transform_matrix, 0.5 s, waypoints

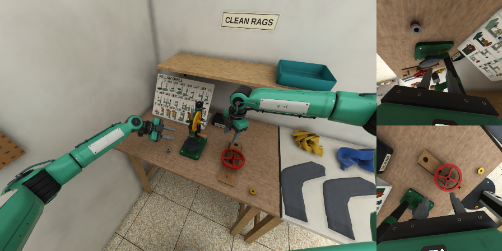R 595 -246 195, 0 0 -100, -94 -33 0, 54. L 691 31 130, 15 -82 -55, 86 -17 48, 35. Head -5 42. Camera 140 -7 691, 74 -6 -67, -9 -100 0
right matrix: 0.335 -0.942 0.004 0.595 -0.942 -0.335 -0.001 -0.246 0.002 -0.003 -1.000 0.195; gripper: 0.054
left matrix: 0.489 0.860 0.148 0.691 0.543 -0.167 -0.823 0.031 -0.683 0.483 -0.548 0.130; gripper: 0.035
head: -0.085 0.735

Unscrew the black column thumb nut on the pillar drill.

right matrix: -0.044 -0.999 -0.001 0.637 -0.999 0.044 0.000 -0.209 0.000 0.001 -1.000 0.264; gripper: 0.051
left matrix: 0.975 0.214 -0.055 0.702 -0.027 -0.131 -0.991 -0.010 -0.220 0.968 -0.122 0.208; gripper: 0.036
